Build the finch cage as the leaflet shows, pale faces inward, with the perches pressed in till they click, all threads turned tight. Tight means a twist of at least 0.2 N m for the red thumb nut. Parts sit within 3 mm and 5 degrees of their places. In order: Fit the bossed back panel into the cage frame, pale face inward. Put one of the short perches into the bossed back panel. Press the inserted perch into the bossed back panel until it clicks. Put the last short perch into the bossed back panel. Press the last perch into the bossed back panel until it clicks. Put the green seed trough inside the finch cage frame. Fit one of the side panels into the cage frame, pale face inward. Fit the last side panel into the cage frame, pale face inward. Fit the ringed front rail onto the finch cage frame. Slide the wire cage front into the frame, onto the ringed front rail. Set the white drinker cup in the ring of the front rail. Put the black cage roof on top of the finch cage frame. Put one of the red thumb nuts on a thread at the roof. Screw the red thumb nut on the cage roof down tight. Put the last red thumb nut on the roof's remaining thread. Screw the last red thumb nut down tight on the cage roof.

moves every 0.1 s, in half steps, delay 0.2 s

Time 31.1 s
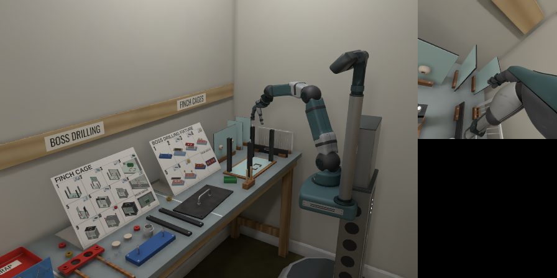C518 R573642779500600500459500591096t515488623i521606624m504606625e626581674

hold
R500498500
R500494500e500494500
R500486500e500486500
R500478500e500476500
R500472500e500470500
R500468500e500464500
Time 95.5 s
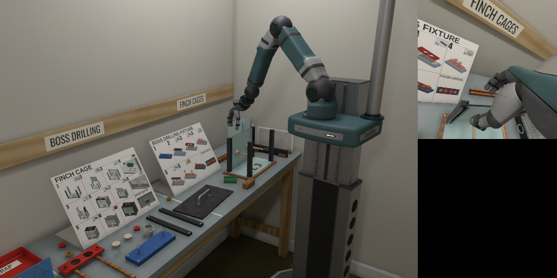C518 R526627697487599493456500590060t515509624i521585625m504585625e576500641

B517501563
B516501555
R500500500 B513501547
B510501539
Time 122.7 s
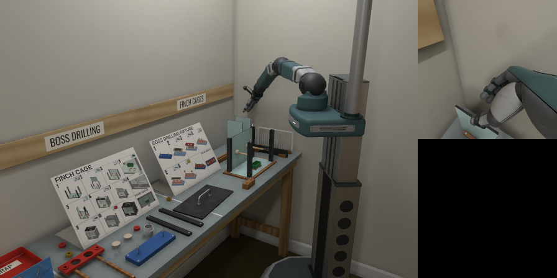C518 R561636828447583516545512588031t515509625i521554623m505555621e596550716

hold
hold
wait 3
R490520497498498500500
R481540497
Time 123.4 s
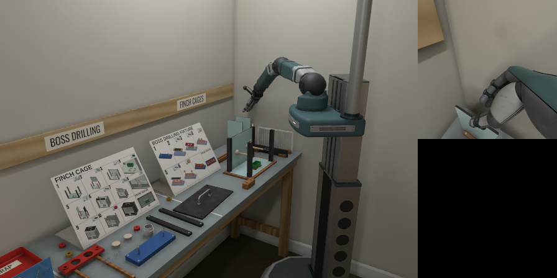C518 R561636828447583516545512588024t515507625i520546620m505546618e596550716

R483552496498498500500
R492550497
R498550498
R498546498
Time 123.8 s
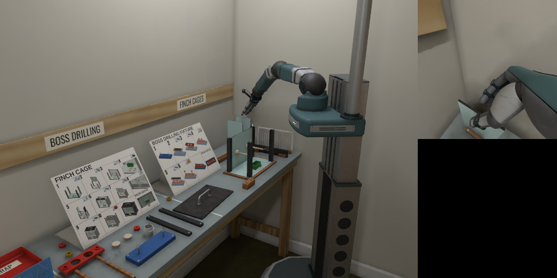C518 R559642828447584515544513589024t515507625i520546620m505546618e594556716

R495538495
R493528491498498500500
R495514493
R499504496500500500500
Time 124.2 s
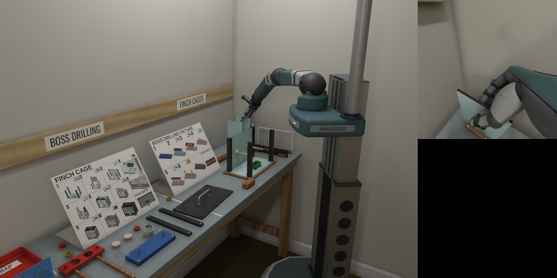C518 R558652827447584514544513589024t515507625i520546620m505546618e594565717

hold
hold
hold
Rt500516500
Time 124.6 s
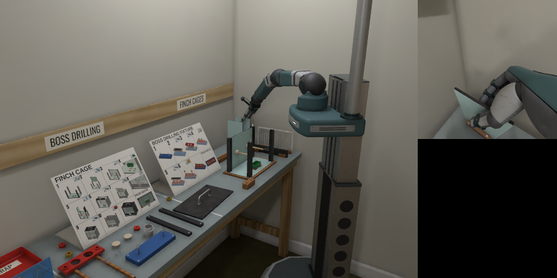C518 R557654826447584514544513589024t515507625i520546620m505546618e594565716

Rt498522501
Rt500527499
Rt502526497
Rt504527493
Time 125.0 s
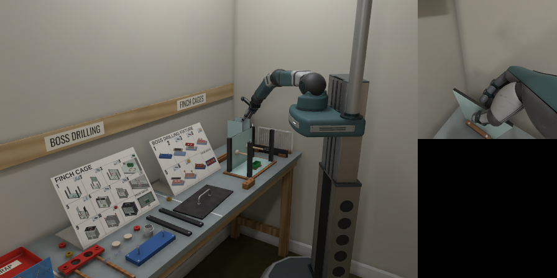C518 R557654826447584514544513589012t515519625i520546620m505546618e594565716

Rt504531489i500496499
Rt504532486i500492496m500497498
Ri499487493m501494496
Ri498483490m501490494
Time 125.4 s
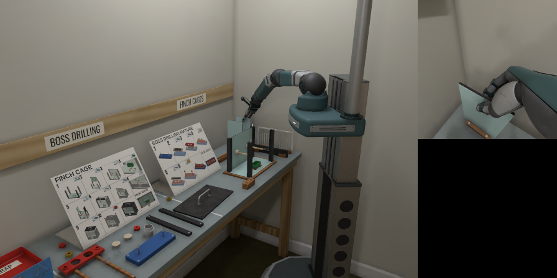C518 R557654826447584514544513589000t515535625i521550622m504549620e594565716

Rt502529487m500487492
Rm500486492
hold
R500496500t503530487m500496498
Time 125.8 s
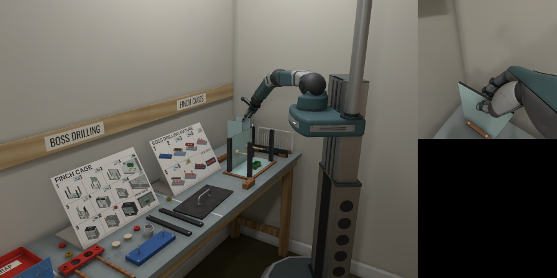C518 R557654826447584514544514589000t517535625i522550622m505549619e594565716

R500478500t502530487m500495496
R500458500t501530487m500493495
R498446500m501490492
R500444498t500531487m502488491
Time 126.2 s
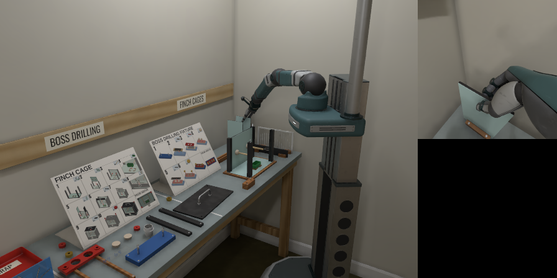C518 R557653826447584513544513589000t516535625i522550621m505549620e594564716

R501448496m503486490
R503448492
R506438483
R507420477
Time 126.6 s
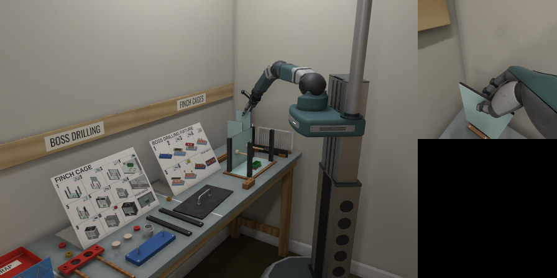C518 R557641826447584514544513589000t516534625i522549621m503548619e594553716

R509406466
R512402456
R515402447
R518404441
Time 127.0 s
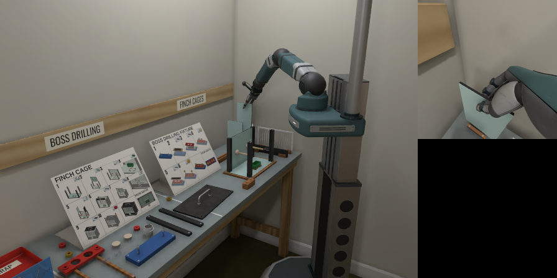C518 R559626821447584514544513589000t516534625i522549621m504548619e595535712

R519410433
R518416425
R519422419498500500500
R520428414
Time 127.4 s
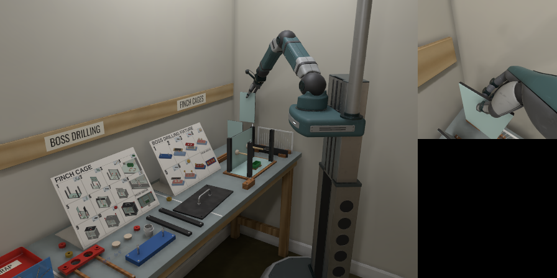C518 R563606809447584514544513589000t516534625i522549621m504548619e598513701

R521436410
R523442408
R525450404
R524462400
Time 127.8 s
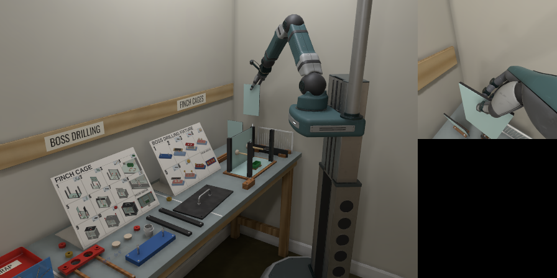C518 R568590791447583515545513589000t516534625i522549621m504548619e602495685

R525486395498500500500
R525512395
R524536400
R523548410
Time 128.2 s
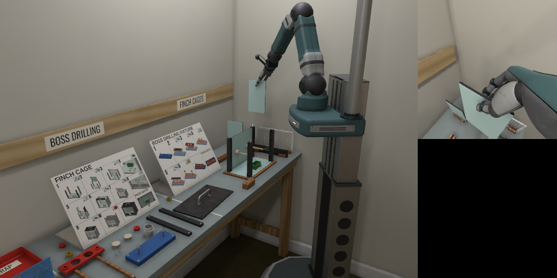C518 R573583770447583515545513588000t516534625i522549621m504548619e607484666

R518544427500500498500
R512534446
R506518471
hold
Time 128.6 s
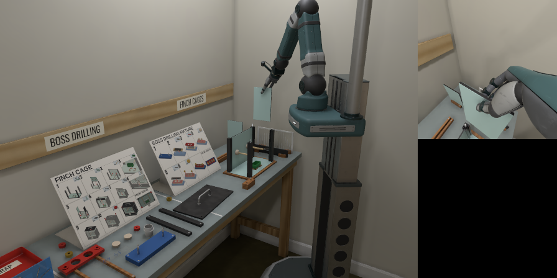C518 R578591751447584515545513588000t516534625i522549621m504548619e609481657

R500500500498500500500
R500500500
R500502498500498500500
R493512493508494499500
